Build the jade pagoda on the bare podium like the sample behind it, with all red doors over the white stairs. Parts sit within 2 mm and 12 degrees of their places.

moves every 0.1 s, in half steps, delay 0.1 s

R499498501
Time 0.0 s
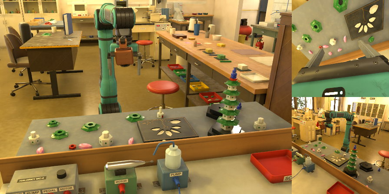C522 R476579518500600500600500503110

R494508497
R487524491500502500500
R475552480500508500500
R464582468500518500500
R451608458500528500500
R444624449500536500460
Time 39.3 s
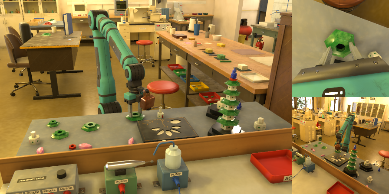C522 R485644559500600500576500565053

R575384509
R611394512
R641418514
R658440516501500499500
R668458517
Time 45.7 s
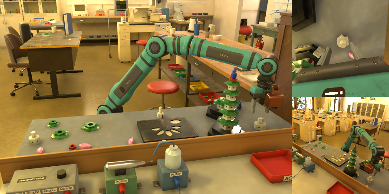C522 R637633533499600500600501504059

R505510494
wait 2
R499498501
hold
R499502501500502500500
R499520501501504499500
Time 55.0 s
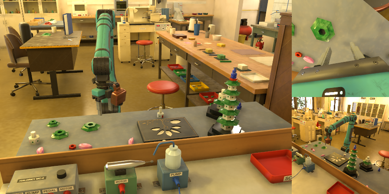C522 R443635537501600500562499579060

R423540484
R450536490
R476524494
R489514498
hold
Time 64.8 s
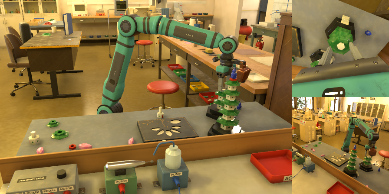C522 R599613570501600500576500565054

R361472460500492500500
R339490454500488500500
R329502450499484501500
R326510450499482501500
R325512449499480501500
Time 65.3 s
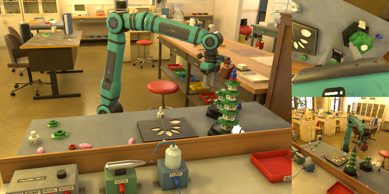C522 R572609561501600500571499570054

R325514449500478500500
R325514449500478500500
R325516449499478501500
R325516449499478501500
R326516448499478501500
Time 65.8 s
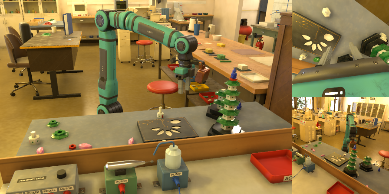C522 R539612551501600500561499579054

R326514448499478501500
R326516448499478501500
R325514449499478501500
R323514448499478501500
R323516448499478501500
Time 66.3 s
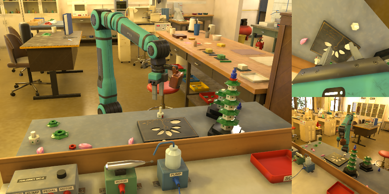C522 R507616541501600500549499587054

R323516448499476501500
R325516449499476501500
R325514446499478501500
R325516446499478501500
R325516446500478503500
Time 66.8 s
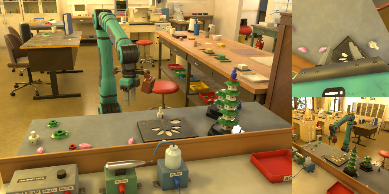C522 R474619531502600500535499594054

R323516448500478503500
R323516448500478503500
R323516448499478501500
R323516448497478503500
R325516446497478503500
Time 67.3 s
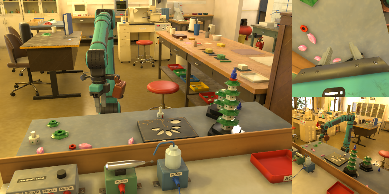C522 R441623521502600500521499598054

R325516446499478504500
R325516446500478503500
R325518446500478503500
R325518446500480503500
R329522447499484501500
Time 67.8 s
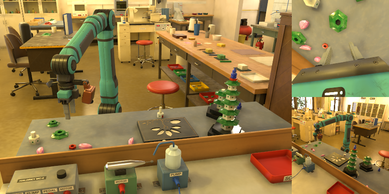C522 R408626510501600500507500600054

R336524451499488501500
R356530456499492501500
R381534465500494503500
R415534474
R447532484
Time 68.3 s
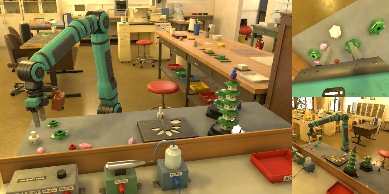C522 R380631502501600500500500600054

R473522491
hold
hold
hold
hold
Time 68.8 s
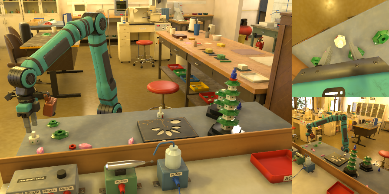C522 R374635500500600500499500600054

hold
hold
R504498501
hold
hold
R504496501
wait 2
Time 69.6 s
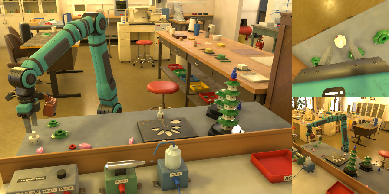C522 R375635500500600500499500600054

hold
R501520501
R503544503
R503566503
R501574501
R502566504
